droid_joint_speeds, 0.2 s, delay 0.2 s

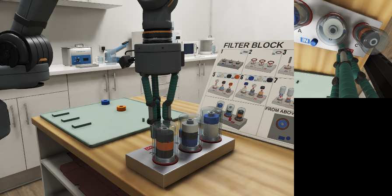R joints 12 42 22 113 -14 53 -37, 411 -299 67, 0 -1 -100, -51 -86 0, 14. Torso joints 719. Base. Camera 40 -688 267, 64 74 -22, 75 -66 -2

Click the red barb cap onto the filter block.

[-0.01, 0.01, 0.05, 0.03, 0.02, -0.09, 0.03, 0.93, 0.000, 0.000, 0.000, 0.00]
